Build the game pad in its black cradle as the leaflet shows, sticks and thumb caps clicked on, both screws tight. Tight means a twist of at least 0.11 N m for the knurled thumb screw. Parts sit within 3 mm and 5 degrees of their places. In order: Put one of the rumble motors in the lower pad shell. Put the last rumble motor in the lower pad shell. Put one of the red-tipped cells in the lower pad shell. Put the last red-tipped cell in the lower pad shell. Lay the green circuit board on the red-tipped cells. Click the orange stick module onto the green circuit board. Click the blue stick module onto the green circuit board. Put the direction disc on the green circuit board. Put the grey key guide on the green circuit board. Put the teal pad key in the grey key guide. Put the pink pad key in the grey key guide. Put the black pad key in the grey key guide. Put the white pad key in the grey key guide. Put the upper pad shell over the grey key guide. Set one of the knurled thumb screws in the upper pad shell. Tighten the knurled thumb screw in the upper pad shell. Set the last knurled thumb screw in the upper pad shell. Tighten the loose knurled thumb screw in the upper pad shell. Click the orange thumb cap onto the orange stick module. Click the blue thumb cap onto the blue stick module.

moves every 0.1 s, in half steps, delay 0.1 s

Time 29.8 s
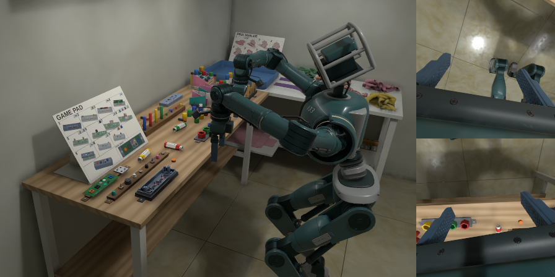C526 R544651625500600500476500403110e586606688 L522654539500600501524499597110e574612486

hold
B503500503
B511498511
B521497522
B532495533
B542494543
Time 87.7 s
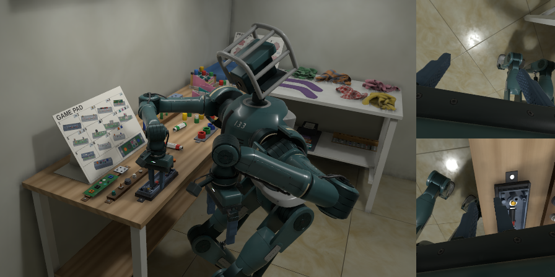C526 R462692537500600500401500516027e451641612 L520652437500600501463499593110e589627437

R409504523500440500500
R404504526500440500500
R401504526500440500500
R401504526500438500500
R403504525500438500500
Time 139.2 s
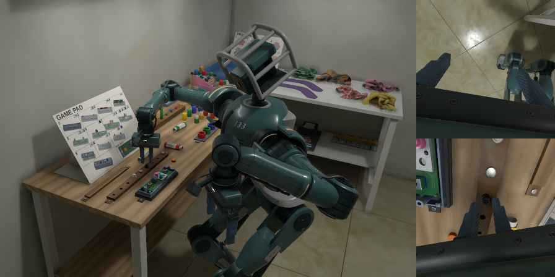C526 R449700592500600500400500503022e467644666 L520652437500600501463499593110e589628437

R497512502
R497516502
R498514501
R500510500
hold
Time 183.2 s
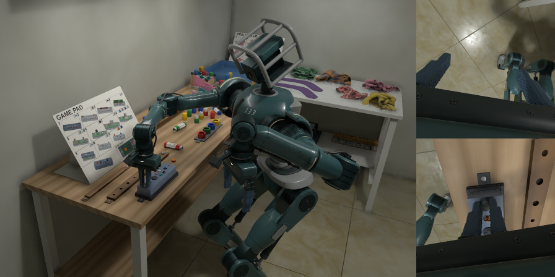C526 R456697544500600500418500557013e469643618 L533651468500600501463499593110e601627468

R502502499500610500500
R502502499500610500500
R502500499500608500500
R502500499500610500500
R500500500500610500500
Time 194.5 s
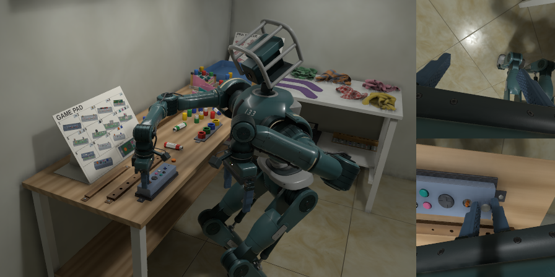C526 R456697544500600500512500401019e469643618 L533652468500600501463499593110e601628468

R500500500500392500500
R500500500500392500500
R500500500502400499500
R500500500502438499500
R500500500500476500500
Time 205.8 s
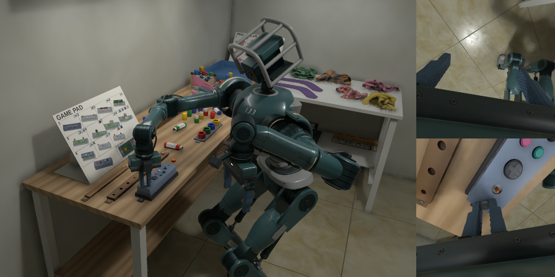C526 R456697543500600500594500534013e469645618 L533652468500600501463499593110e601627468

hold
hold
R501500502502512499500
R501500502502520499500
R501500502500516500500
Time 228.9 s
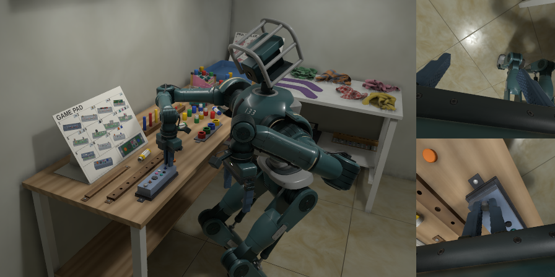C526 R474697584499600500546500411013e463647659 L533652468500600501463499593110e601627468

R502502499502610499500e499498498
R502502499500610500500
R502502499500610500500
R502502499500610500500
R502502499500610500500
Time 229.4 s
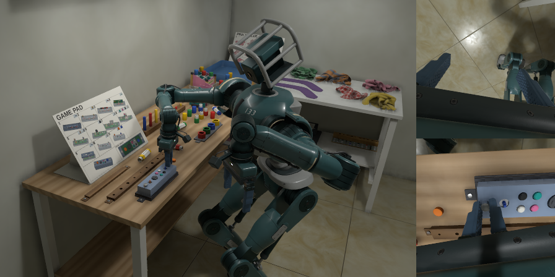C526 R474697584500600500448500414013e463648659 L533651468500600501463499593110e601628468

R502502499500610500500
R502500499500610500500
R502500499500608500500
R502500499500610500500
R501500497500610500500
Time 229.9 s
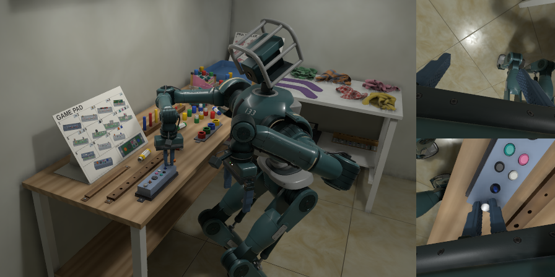C526 R474697584500600500401500488013e464649659 L533652468500600501463499593110e601628468

R501500497500610500500
R502500499500610500500
R502500499500610500500
R502500499501608502500
R502500499501608502500e500498496
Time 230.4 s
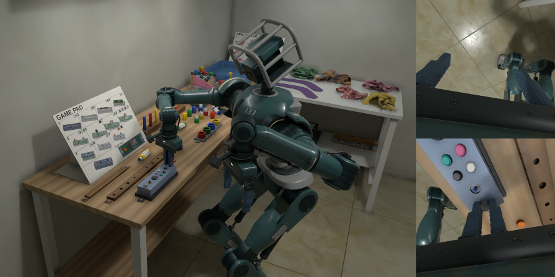C526 R474697584500600500438500579013e464651659 L533652468500600501463499593110e601628468

R500500500500610500500
R500500500500610500500
R500500500500610500500
R500500500500610500500
R500500500502610499500
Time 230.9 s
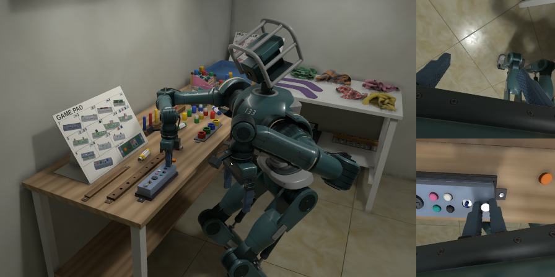C526 R474697584500600499543501590013e464652659 L533652468500600501463499593110e601627468

R500500500502610499500
R500500500501602502510
R501500502501564502506
R500500500500524500500
R500500500
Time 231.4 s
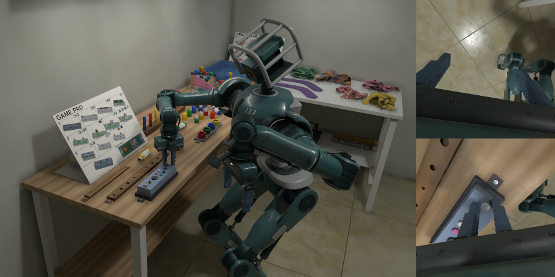C526 R474697584500600500591500542019e464653658 L533652468500600501463499593110e601627468

hold
hold
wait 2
R500500500500456500500
R500500500500412500500
R500500500502394499500
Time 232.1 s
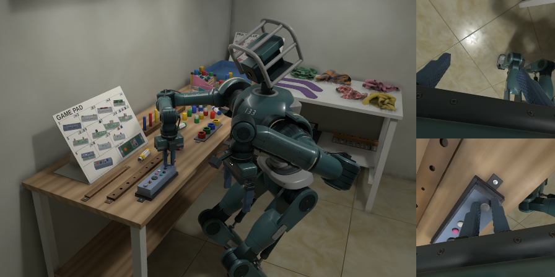C526 R474697584500600500580500560019e464653658 L533652468500600501463499593110e601627468

R500500500502392499500
R500500500499392498500
R500500500499392498500e499488506
R500500500500392500500
R500500500500392500500
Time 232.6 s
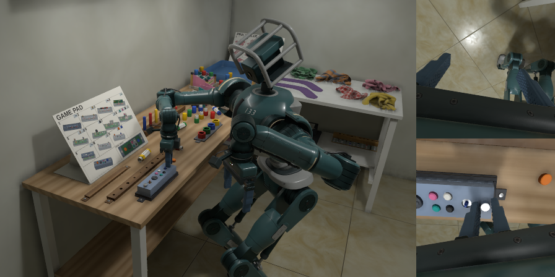C526 R474697584500600500493500600019e464650658 L533651468500600501463499593110e601627468

R500500500499392498500
R500500500499392498500
R500500500500394500500
R500500500500394500500
R500500500500392500500
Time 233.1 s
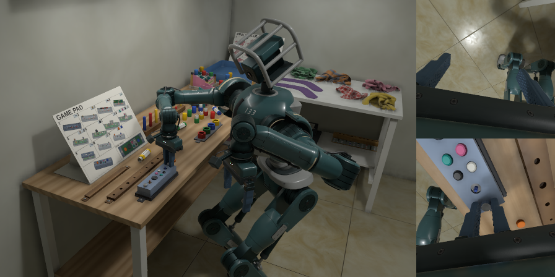C526 R474697584500600500408500539019e464650658 L533652468500600501463499593110e601627468

R500500500500392500500
R500500500499394498500
R500500500499392498500
R500500500500392500500e499488498
R500500500500392500500
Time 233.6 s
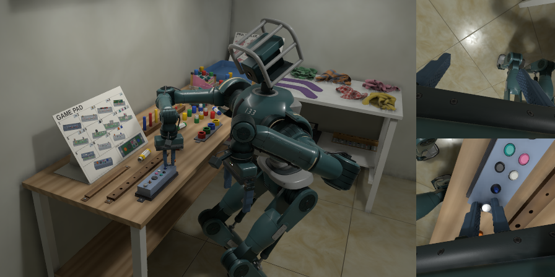C526 R474697584500600500412500452019e463648659 L533652468500600501463499593110e601628468

R500500500499392498500
R500500500499394498500
R500498500500394500500
R500500500500392500500
R500500500500392500500
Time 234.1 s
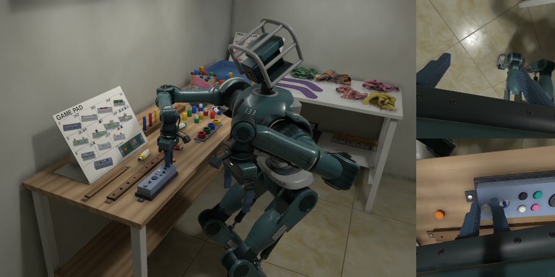C526 R474697584500600500502500400019e463647659 L533652468500600501463499593110e601628468

R500500500500392500500
R500500500500392500500
R500500500502392499500
R500500500502392499500
R500500500499400498500e500490500
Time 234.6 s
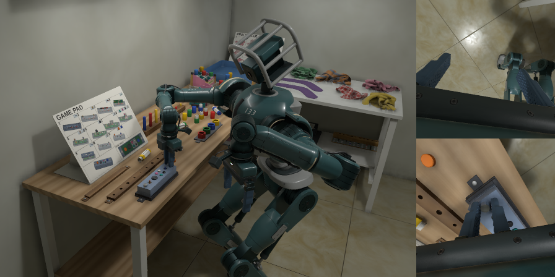C526 R474697584500600500585500448019e463647659 L533652468500600501463499593110e601628468

R500500500499438498500
R500500500500478500500
hold
R500500500500500500481
hold
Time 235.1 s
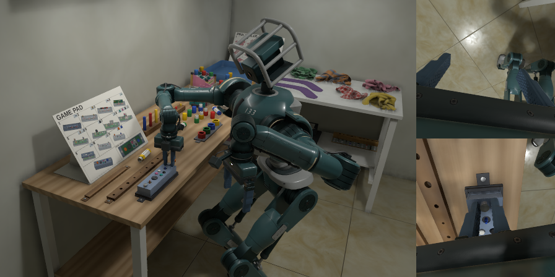C526 R474697584500600500596500473019e463646659 L533652468500600501463499593110e601627468

R500500500
hold
hold
hold
hold
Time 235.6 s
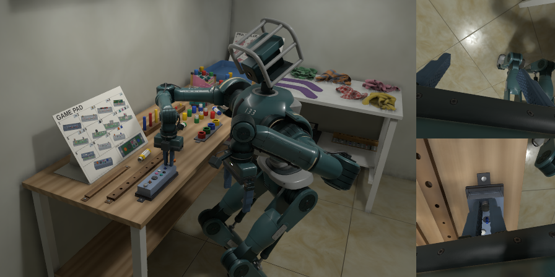C526 R474697584500600500596500473013e463646659 L533652468500600501463499593110e601627468

R502500499500516500500
R502502499500538500500
R502502499500570500500
R502502499500596500500
R502502499500610500500
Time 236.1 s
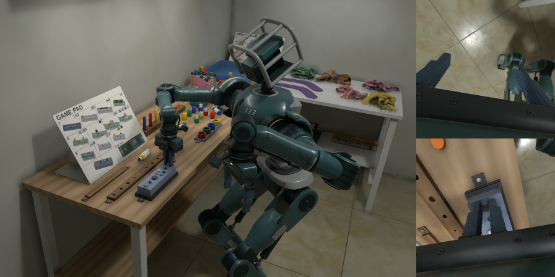C526 R474697584500600500574500432013e463646659 L533652468500600501463499593110e601627468

R502502499500614500500
R502502499500614500500
R502502499500612500500
R502502499500612500500
R502502499500614500500
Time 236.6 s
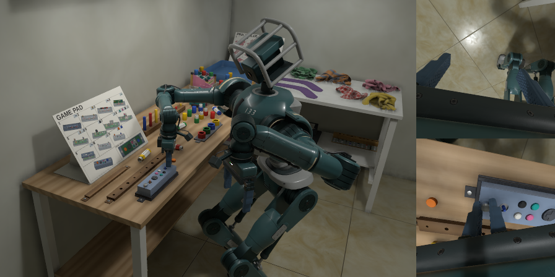C526 R474697584500600499468499405013e464648659 L533652468500600501463499593110e601627468

R502502499502614499500
R502502499502614499500
R502500499500612500500
R502500499500612500500e499498503
R502500499500614500500
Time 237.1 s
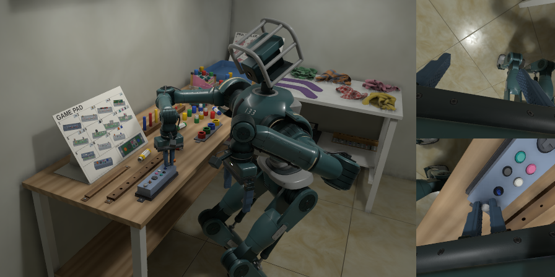C526 R474697584500600500405500470013e464649659 L533652468500600501463499593110e601628468

R502500499500614500500
R503500501500612500500
R503500501500612500500
R502500499500612500500
R502500499502614499500
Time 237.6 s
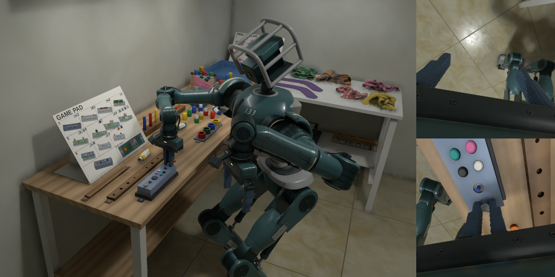C526 R474697584500600500434500575013e464650659 L533651468500600501463499593110e601628468

R502500499502614499500
R502500499500612500500
R502500499500612500500
R502500499500612500500
R502500499500612500500
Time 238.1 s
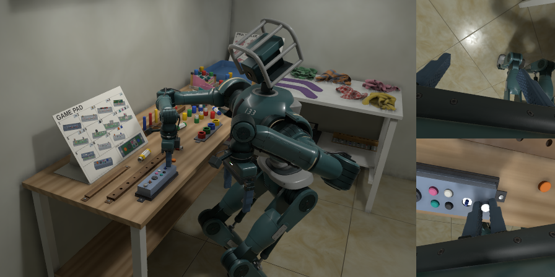C526 R474697584500600500532500595013e464652658 L533652468500600501463499593110e601628468

R502500499500612500500
R502500499500614500500
R502500499502606499510
R502500499502566499506
hold
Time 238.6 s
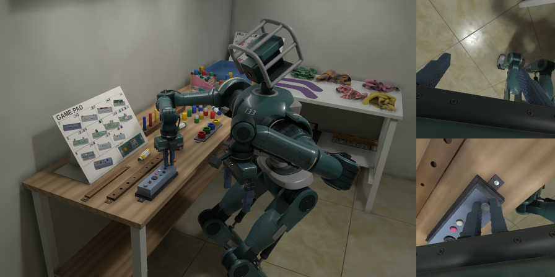C526 R474697584500600500591500541019e464654658 L533652468500600501463499593110e601628468

R498500501500504500500
hold
hold
hold
R500500500500454500500e498488501
R500500500500406500500
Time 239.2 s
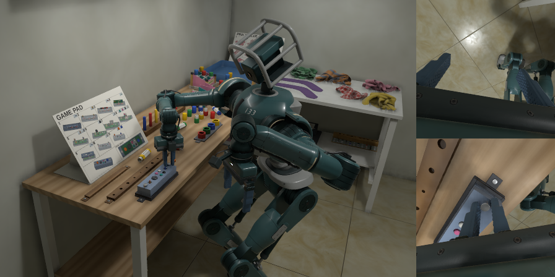C526 R474697584500600500585500552019e464653658 L533652468500600501463499593110e601628468

R500500500500388500500
R500500500500388500500
R500500500499388498500
R500500500501388497500
R500500500500386500500
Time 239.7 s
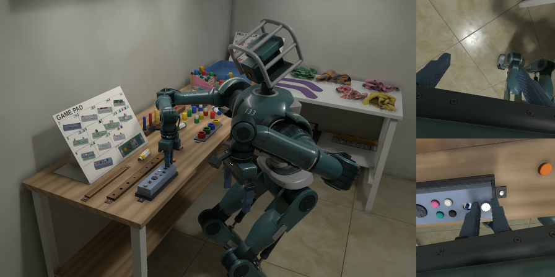C526 R474697584500600500509500600019e464651658 L533652468500600501463499593110e601628468

R500500500500386500500
R500500500500388500500
R500500500499388498500
R500500500499388498500e499490503
R500500500500388500500
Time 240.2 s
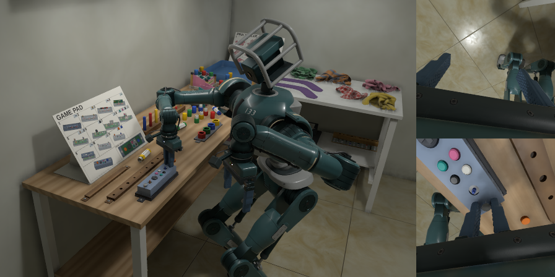C526 R474697584501600500418500557019e464650659 L533652468500600501463499593110e601628468

R500500500500388500500
R500500500499388498500
R500500500499388498500
R500500500500386500500
R500500500500386500500
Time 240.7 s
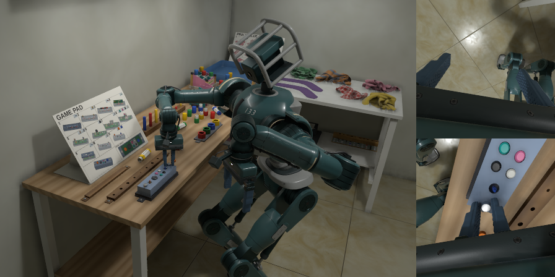C526 R474697584500600500409500458019e464649659 L533652468500600501463499593110e601628468

R500500500499388498500
R500500500499388498500
R500500500500388500500e499490498
R501500502500386500500
R500500500500386500500
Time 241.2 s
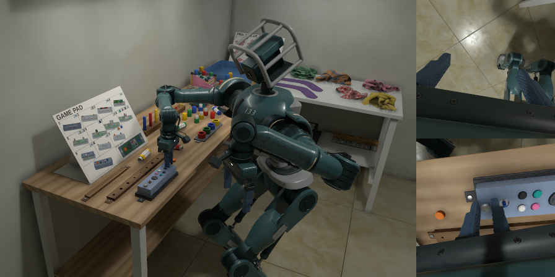C526 R474697584500600500491500400019e463647659 L533652468500600501463499593110e601628468

R500500500500388500500
R500500500500388500500
R500500500499388498500
R500500500499394498500
R500500500500432500500
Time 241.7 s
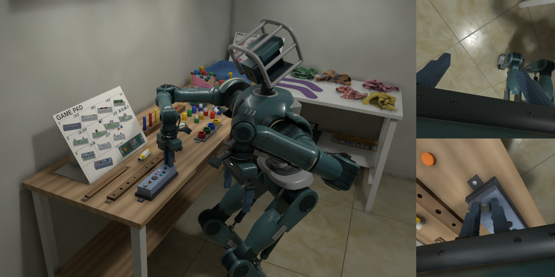C526 R474697584500600499586499449019e463647659 L533652468500600501463499593110e601628468

hold
hold
R500500500500500500481
hold
hold
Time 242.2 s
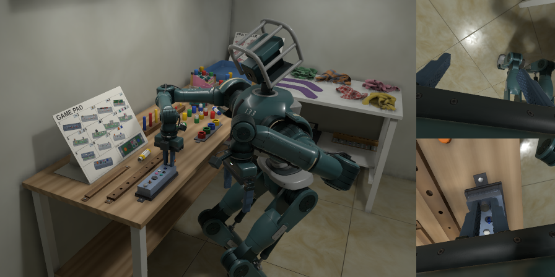C526 R474697584500600500591500459014e463647659 L533652468500600501463499593110e601628468

hold
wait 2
R502500499500516500500
R502502499500538500500e500496500
R502502499500566500500
R502502499500592500500
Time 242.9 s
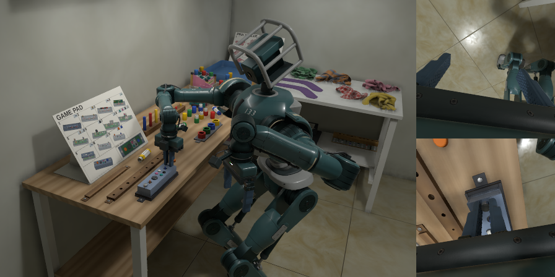C526 R474697584500600500577500436013e463646659 L533651468500600501463499593110e601627468

R502502499500604500500
R502502499500606500500
R502502499500604500500
R502502499502604499500
R502502499502606499500
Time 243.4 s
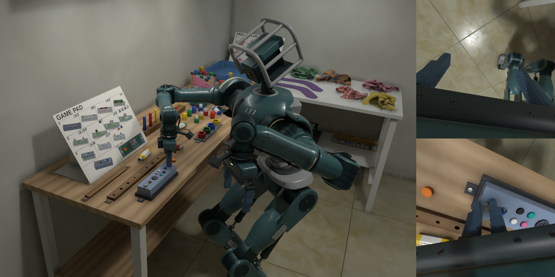C526 R474697584500600500501500400013e464648659 L533652468500600501463499593110e601627468

R502500499500606500500
R502500499500606500500e499498503
R500500500500606500500
R500500500500606500500
R502500499500606500500
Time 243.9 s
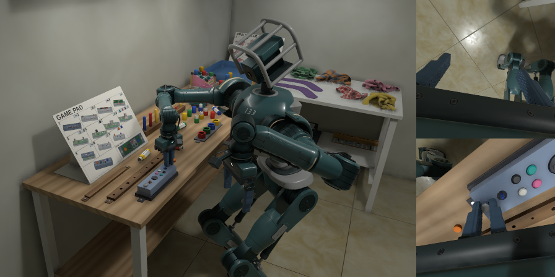C526 R474697584500600500418500443013e464648659 L533652468500600501463499593110e601628468

R502500499500606500500
R502500499500604500500
R503500501502604499500
R503500501502606499500
R502500499500606500500
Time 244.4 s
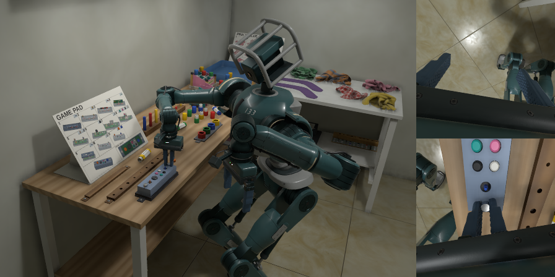C526 R474697584500600500407500537013e464650659 L533652468500600501463499593110e601628468

R502500499500606500500
R502500499500604500500
R502500499500604500500
R502500499500606500500
R502500499500608500500
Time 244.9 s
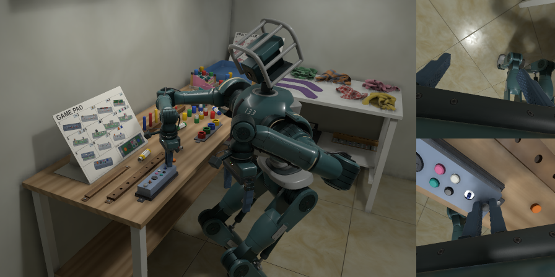C526 R474697584500600500478500598013e464651659 L533652468500600501463499593110e601628468

R502500499500606500500
R500500500500606500500e501502497
R500500500501606502500
R498500501501600502500
R500500500500564500500
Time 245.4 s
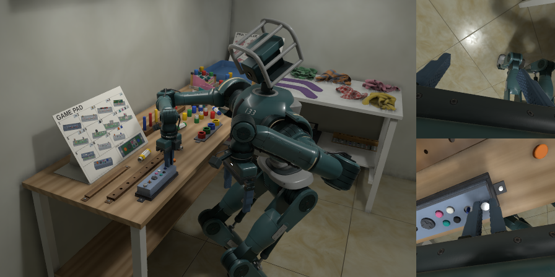C526 R474697584499600500574501567013e464653658 L533652468500600501463499593110e601628468

hold
hold
hold
R501500502502512499500
R501500502500522500500
